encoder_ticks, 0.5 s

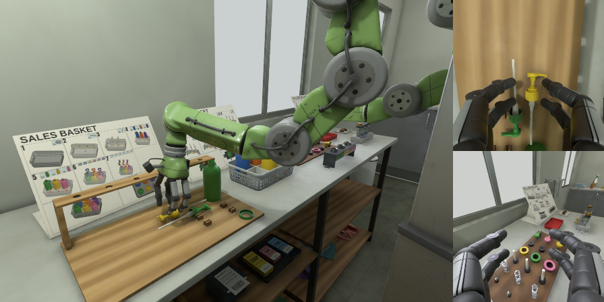R joints -8 -28 77 35 91 50 -19, 651 -281 1063, 80 -55 -25, -57 -82 0, 68, tips 19 -42 147, 18 42 147, -18 42 147, -18 -42 147. L joints 38 -14 40 74 130 120 -63, 362 473 903, -5 17 -98, 95 30 0, 41, tips 19 28 146, 18 -28 147, -18 -29 147, -18 29 146. Torso joints 840. Base. Camera -284 589 1276, 86 -40 -31, -42 -91 0
1954,1733,2922,2442,3086,2613,1830,68,19,-42,147,18,42,147,-18,42,147,-18,-42,147,2485,1891,2506,2895,3525,3408,1330,41,19,28,146,18,-28,147,-18,-29,147,-18,29,146,840,0,0,2048

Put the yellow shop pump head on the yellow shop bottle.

1954,1733,2922,2442,3085,2613,1830,68,19,-42,146,18,42,147,-18,43,147,-18,-42,147,2476,1929,2458,2861,3551,3349,1382,28,18,21,145,18,-18,145,-18,-17,145,-18,19,145,840,0,0,2048
